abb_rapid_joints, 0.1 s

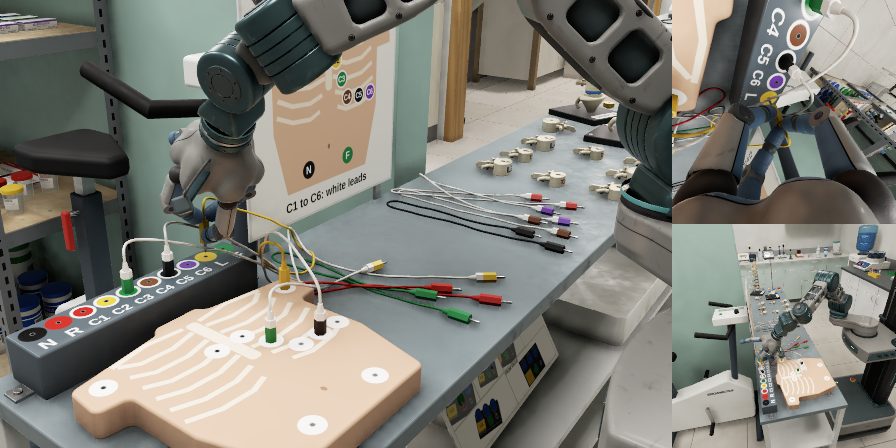R joints 36 -76 41 84 36 30 36, 706 96 116, 55 -21 -81, 76 -29 59, 126, tips 0 -26 162, 10 0 154, 0 118 143, -11 0 154. Torso joints 548. Base. Camera 35 651 459, 58 -72 -39, -78 -63 0
MoveAbsJ [36.3,-75.9,40.9,84.1,35.9,29.8,35.5], vmax, fine, tool0;
g_MoveTo 125.5;
Set_thumb [0.0,-26.1,161.7];
Set_index [9.5,0.0,153.6];
Set_middle [0.0,118.4,142.5];
Set_ring [-10.7,0.0,154.4];
Set_torso [548.3];
Set_base [0.0,0.0,0.0];

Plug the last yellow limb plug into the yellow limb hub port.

MoveAbsJ [35.1,-76.8,42.4,84.8,39.5,27.5,36.0], vmax, fine, tool0;
g_MoveTo 124.0;
Set_thumb [0.0,-24.9,161.4];
Set_index [-0.2,0.0,148.4];
Set_middle [0.0,118.2,142.6];
Set_ring [-0.6,0.0,149.0];
